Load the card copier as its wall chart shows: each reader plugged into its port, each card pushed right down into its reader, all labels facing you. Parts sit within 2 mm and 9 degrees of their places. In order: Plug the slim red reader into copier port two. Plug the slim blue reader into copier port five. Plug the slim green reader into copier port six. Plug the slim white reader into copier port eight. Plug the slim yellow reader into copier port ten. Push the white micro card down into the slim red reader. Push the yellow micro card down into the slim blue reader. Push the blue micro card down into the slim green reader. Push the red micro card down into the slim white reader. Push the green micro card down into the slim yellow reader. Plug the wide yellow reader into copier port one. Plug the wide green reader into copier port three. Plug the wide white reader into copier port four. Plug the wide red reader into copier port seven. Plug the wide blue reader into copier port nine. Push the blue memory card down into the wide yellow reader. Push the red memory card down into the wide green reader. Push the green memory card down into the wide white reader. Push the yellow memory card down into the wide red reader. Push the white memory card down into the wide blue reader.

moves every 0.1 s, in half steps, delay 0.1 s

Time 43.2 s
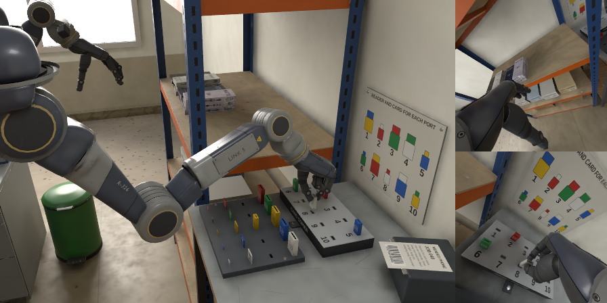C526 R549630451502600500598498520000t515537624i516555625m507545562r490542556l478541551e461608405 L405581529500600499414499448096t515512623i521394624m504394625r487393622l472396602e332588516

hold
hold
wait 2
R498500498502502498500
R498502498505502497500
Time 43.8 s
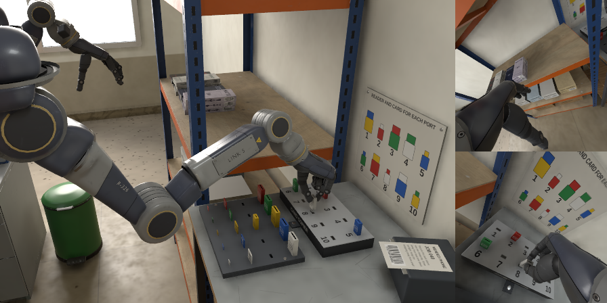C526 R549630451502600500598498520000t515537624i516555625m507545562r490542556l478541551e461608405 L405581529500600499414499448096t515512623i521394624m504394625r487393622l472396602e332588516

R498506498503500497500
R499508496
R498510498
R500508498
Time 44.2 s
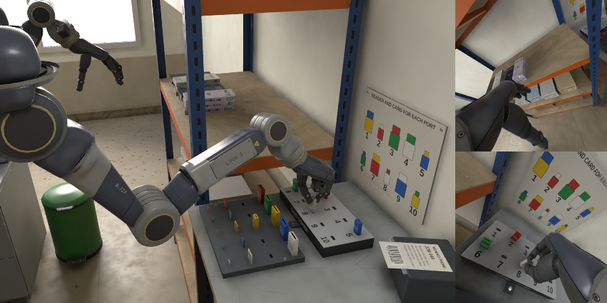C526 R549631451504600501598495519000t515537624i516555625m507545562r490542556l478541551e459609404 L405581529500600499414499448096t515512623i521394624m504394625r487393622l472396602e332588516

R500504498
hold
hold
R498510498t503513496i502487495
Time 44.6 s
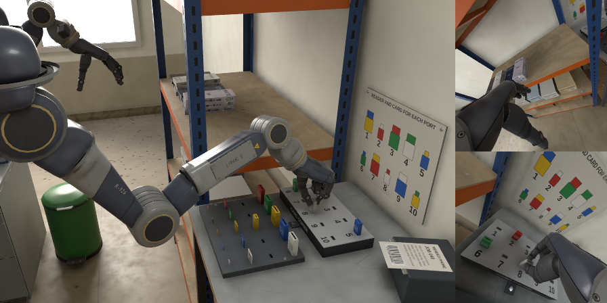C526 R549633451504600501598495519000t515537624i516555625m507545562r490542556l478541551e459609404 L405581529500600499414499448096t515512623i521394624m504394625r487393622l472396602e332588516

R498522498t504520492i504479491m500500501
R498526498t504522491i504478490
R499530496t504523491
R499530496r499501500
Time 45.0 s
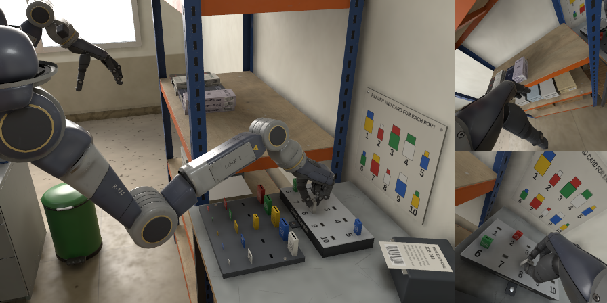C526 R549634451506600502598494519000t515537623i516555625m507545563r490542556l478541551e459609404 L404581529500600500414500448096t515512623i521394624m504394625r487393622l472396602e332588516

R499526496t503522491i504477489m500500499
R498516498
R499504496
R499496496
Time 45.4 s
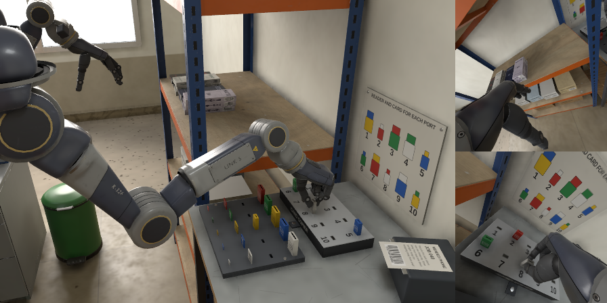C526 R549634451505600502598494519000t515537623i516555625m507545563r490543556l478541551e459609404 L404581529500600499414500448096t515512623i521394624m504394625r487393622l472396602e332588516

R498494498
R498492498
hold
hold
